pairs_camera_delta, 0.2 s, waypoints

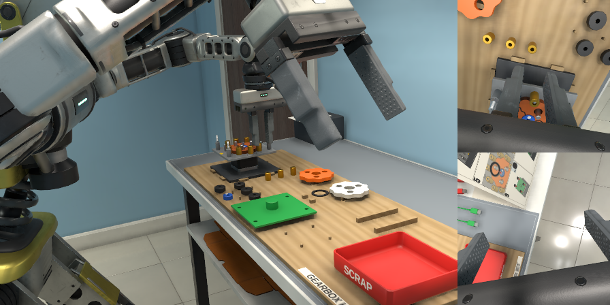R 116 -31 410, 47 87 -15, -68 25 -69, 110. L 79 -31 1088, 8 96 27, -93 17 -33, 24. Base. Camera 378, -8 -96 -27

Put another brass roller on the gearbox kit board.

R: position x=+0 y=+0 z=+0 rotation rx=+0.1 ry=-0.1 rz=+0.1 | L: position x=-36 y=-31 z=+14 rotation rx=+0.0 ry=-0.1 rz=+0.1
